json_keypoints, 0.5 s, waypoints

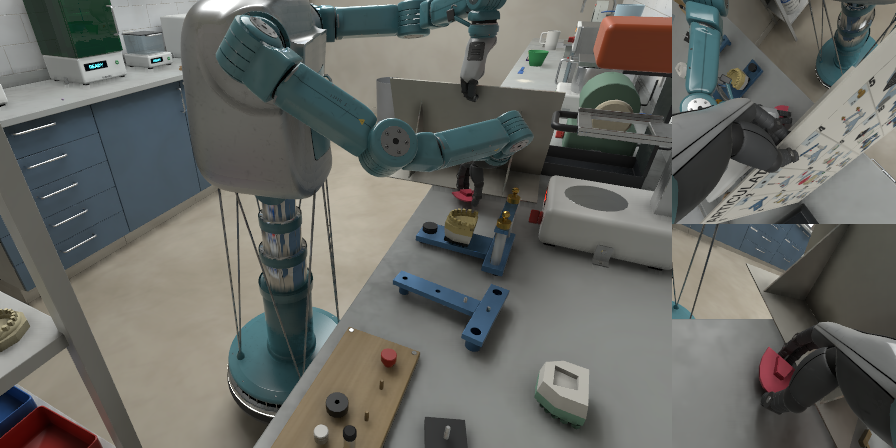R 509 -37 924, 0 0 -100, -26 97 0, 53, tips 15 13 124, 24 80 126, 6 80 125. L 502 88 1144, 25 51 -82, 25 79 57, 0, tips 17 -39 124, 25 -52 126, 9 -51 125. Base. Camera 310 -999 1399, -12 85 -52, 99 14 -1
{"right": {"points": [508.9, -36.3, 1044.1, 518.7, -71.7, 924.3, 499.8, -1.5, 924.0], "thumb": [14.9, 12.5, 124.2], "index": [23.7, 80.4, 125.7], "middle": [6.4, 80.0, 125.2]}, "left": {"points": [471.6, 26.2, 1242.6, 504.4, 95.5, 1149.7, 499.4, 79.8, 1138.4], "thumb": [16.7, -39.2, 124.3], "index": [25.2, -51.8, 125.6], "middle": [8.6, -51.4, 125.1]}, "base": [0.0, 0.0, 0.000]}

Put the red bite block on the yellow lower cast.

{"right": {"points": [507.2, -43.3, 1125.7, 500.6, -71.9, 1005.8, 513.8, -15.2, 1005.7], "thumb": [15.0, 20.1, 124.0], "index": [23.4, 76.7, 125.6], "middle": [6.3, 75.8, 124.5]}, "left": {"points": [471.3, 26.1, 1242.9, 504.3, 95.5, 1150.2, 499.4, 79.8, 1138.8], "thumb": [19.7, -65.2, 112.3], "index": [21.7, -42.1, 121.8], "middle": [4.8, -38.7, 118.1]}}
